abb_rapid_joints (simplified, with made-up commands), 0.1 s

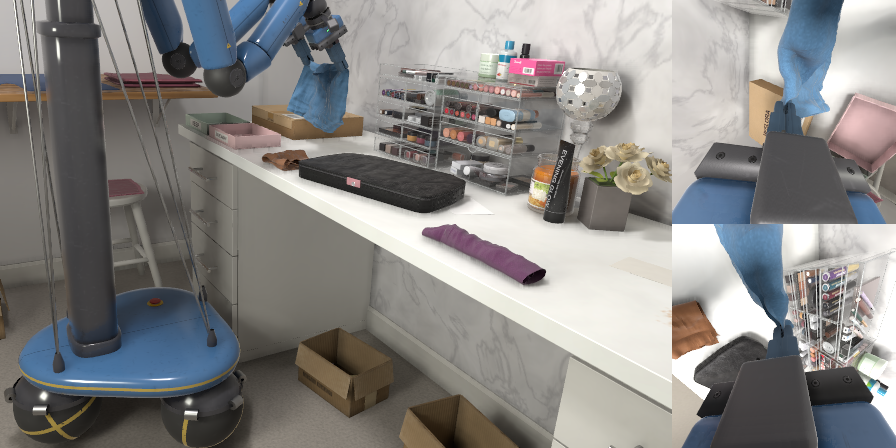R joints -15 11 127 -8 -105 -80, 536 -127 1008, 55 0 -84, 84 1 55, 2. L joints -25 13 123 -14 -105 -72, 536 62 1007, 55 1 -84, -84 0 -55, 4. Torso joints 672. Base. Camera -353 -1533 1126, 51 80 -32, 85 -52 6
T_ROB_R: MoveAbsJ [-14.8,10.6,126.9,-8.2,-105.0,-80.0], v10, fine, tool0;
T_ROB_R: g_MoveTo 2.3;
T_ROB_L: MoveAbsJ [-25.0,13.3,122.6,-14.2,-104.7,-72.3], v10, fine, tool0;
T_ROB_L: g_MoveTo 4.2;
Set_torso [671.9];
Set_base [0.0,0.0,0.0];

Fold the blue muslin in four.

T_ROB_R: MoveAbsJ [-15.3,11.4,128.5,-9.0,-105.3,-80.1], v150, fine, tool0;
T_ROB_R: g_MoveTo 3.7;
T_ROB_L: MoveAbsJ [-25.0,13.8,124.4,-15.4,-104.7,-73.2], v150, fine, tool0;
T_ROB_L: g_MoveTo 4.9;
